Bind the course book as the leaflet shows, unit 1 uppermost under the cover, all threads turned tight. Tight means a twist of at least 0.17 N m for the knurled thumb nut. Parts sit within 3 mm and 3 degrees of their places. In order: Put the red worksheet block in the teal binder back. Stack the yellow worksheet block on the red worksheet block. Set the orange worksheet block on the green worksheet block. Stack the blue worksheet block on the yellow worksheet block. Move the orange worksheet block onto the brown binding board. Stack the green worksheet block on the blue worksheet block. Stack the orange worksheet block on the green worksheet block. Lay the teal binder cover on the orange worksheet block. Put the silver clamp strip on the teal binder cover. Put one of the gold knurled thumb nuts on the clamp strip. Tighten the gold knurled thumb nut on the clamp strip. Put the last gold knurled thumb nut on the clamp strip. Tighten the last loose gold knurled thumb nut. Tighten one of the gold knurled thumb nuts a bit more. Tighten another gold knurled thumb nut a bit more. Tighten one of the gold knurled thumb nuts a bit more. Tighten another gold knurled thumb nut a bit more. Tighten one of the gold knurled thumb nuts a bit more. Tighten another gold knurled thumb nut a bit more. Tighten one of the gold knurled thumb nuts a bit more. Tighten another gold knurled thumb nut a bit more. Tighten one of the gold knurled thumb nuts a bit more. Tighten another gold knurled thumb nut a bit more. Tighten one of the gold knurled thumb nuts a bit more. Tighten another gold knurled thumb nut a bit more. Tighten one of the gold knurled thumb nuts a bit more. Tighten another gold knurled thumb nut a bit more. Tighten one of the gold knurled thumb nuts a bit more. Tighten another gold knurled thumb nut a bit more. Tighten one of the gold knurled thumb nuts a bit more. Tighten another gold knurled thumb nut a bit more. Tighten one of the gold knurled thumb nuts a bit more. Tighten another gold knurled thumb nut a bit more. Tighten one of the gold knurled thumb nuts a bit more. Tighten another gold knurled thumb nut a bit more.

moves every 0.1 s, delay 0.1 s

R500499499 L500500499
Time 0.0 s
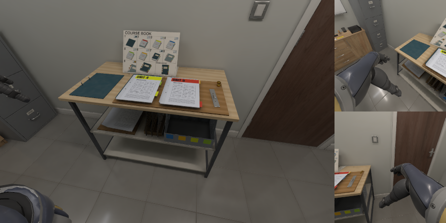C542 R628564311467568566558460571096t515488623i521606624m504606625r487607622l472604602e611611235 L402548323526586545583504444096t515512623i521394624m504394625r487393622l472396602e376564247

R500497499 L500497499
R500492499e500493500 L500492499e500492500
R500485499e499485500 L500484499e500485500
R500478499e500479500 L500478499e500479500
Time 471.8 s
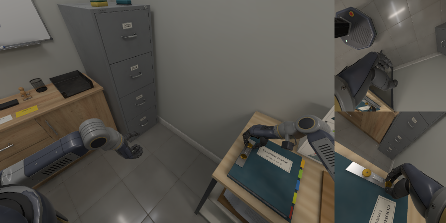C542 R601638343501600499438501578015t513531624i525560625m506563626r490541557l479541552e618596250 L467624340549543575517410540047t515484624i521422625m504422625r487422622l472420609e386593273

R501500500500540500500t507525490i497488496l500501499
R501501499500540500500t509524491r500501499
R501501499501532500500t512523492i497489496r500501499
R501504498500516500500t506516495i497491497m499488495
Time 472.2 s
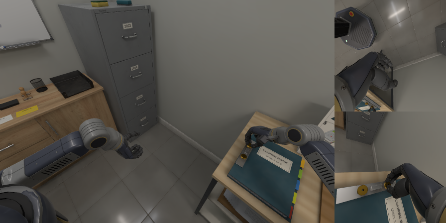C542 R601637344501600501495499600006t510538622i524556624m506561625r490542556l478542551e618600242 L467624340550543575517410540047t515484624i521422625m504422625r487422622l472420609e386593273

Rt507517494
hold
Rt508516494
Rt508513496i499494498m500490496r500500501l500500501
Rt507504499i500501499m501496498r500500503
Rt506493502i500508501m501503500r500498508l501498504
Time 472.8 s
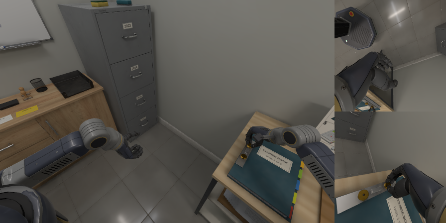C542 R600637344501600501499499600006t509538622i524556624m506561625r490542557l478542552e618601242 L467624340550543575517410540047t515484624i521422625m504422625r487422622l472420609e386593273

Rt506489502i501511501m500506500r500499506l501497507
Rt505487502i500511501m500506500r500499503
Rt505486503r500500502
Rt505485503i500502500m500501500r500500502l500500502
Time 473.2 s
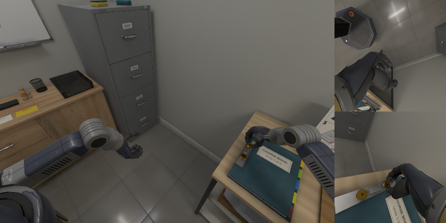C542 R601637344501600501499499600017t513535622i524568625m506567625r490541563l479539558e618600242 L467624340549543575517410540047t515484624i521422625m504422625r487422622l472420609e386593273

Rt505484504i500499500r500500502
R498503497t504484503
R500494499t499499500r500499501
R497489496500492501500t498506499
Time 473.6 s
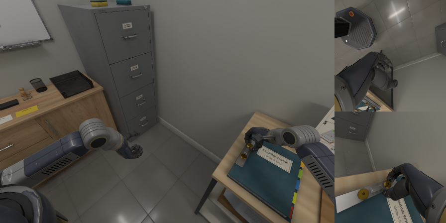C542 R601637343501600500499500600033t518519625i524567625m506567625r490541565l479539560e618601242 L466624340549543575517410540047t515484624i521422625m504422625r487422622l472420609e386593273

R491489490500480501500t498507499e505491496
R487492485500469500500
R483496481500460500500t499502500
R481499479500455500500
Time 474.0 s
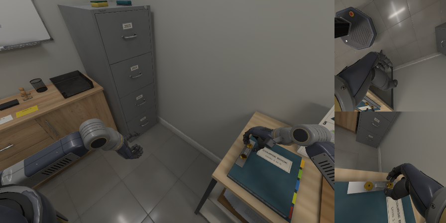C542 R596634339501600500465500594026t516526624i524567625m506567625r490540566l479539560e619598240 L467625340550543575517410540047t515484624i521422625m504422625r487422622l472420609e386593273

R480499479500453500500
R481499481499458501500
R485499485499468501500e501493514
R491499490500479500500
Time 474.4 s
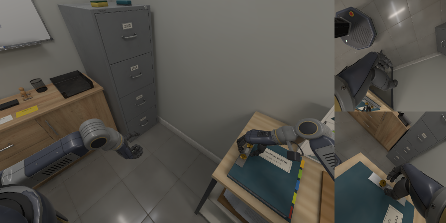C542 R588634330500600500416500554025t515527624i524567625m506567625r490540566l479539560e619597244 L467625340549543575517410540047t515484624i521422625m504422625r487422622l472420609e386593272

R497499495500491500500
hold
R499500499
hold
R499502499500497500500
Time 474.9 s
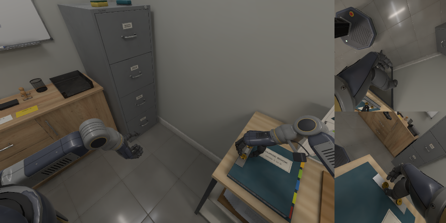C542 R587634329500600500410500543025t515527624i524567625m506567625r490540566l479539560e620596246 L466624340549543575517410540047t515484624i521422625m504422625r487422622l472420609e386593273

R500507499500492500500
R500509499500491500500
R500509499500495500500
R500507499
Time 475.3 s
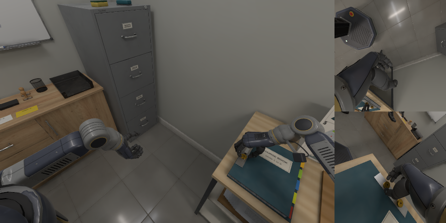C542 R587637329500600500406500534025t515527624i524567625m506567625r490540566l479539560e619596248 L467624340549543575517410540047t515484624i521422625m504422625r487422622l472420609e386593273

hold
R500500499500500500500
hold
R499499499
Rt500505500i500493500m500495500
R500499499i500491500
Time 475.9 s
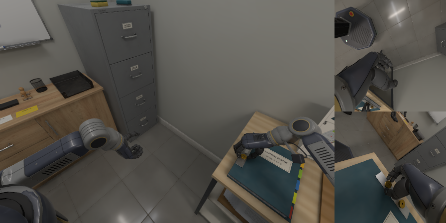C542 R587638329500600500406500533025t515527624i524567625m506567625r490540566l479539560e618597248 L467624340549543575517410540047t515484624i521422625m504422625r487422622l472420609e386593273

Rt500502500i500496500m500495500
Rt500502500m500499500
Rt501515495i499494497m500494497r500500499l500500499
Rt503529489i498487495m499488494r500500497l501500497
Rt504532487i497485495m499486493
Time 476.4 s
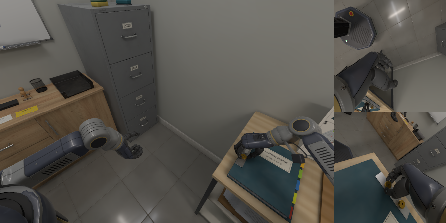C542 R587638329500600500406500533017t515530624i524561625m506563625r490540565l478539559e618597248 L467624340549543575517410540047t515484624i521422625m504422625r487422622l472420609e386593273

Rt503525491i497488496m499488495r500500497l501501497
Rm500488495r500500497l501501497
Rt504527489i498486495m500487494
Rt505531487i498484494m500485493r500500497l500500498
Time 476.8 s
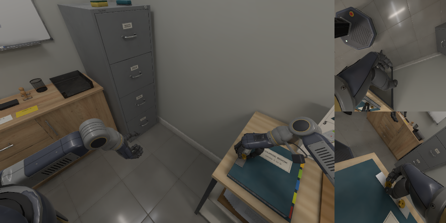C542 R587638329500600500406500533016t514531624i523561625m506563625r490540561l479540555e618597248 L467624340549543575517410540047t515484624i521422625m504422625r487422622l472420609e386593273

Rt505533485i497483493m500484492l500500498
Rr500501497l500500498
Rt505531486i497484494m499484493l500501498
R499500499500509500500m498485493
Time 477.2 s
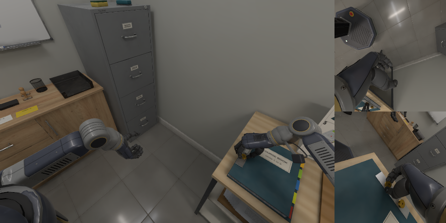C542 R587638329500600500406500533015t514531624i524561625m507563625r490541558l479540552e618597248 L466624340549543575517410540047t515484624i521422625m504422625r487422622l472420609e386593273

R499500499500525500500t505530487i497485494r499501499e501507479
R499500499500536500500t505529488l500501499
R500500499500540500500r500501499
R501501500501540500500t508528489i497487495r500501499
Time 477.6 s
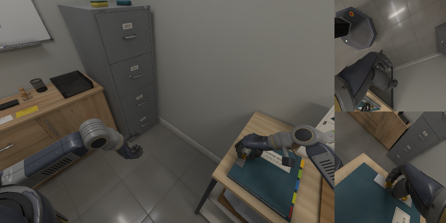C541 R587637329500600499431501572006t513538622i523557624m505562625r490542557l478541551e619601238 L467624340549543575517410540047t515484624i521422625m504422625r487422622l472420609e386593273

R502505500500540500500t505520491i498491496m500487494r500502499e496511480
R502504501500532500500e497507488
R503504501500516500500
Rt510520492i498494498
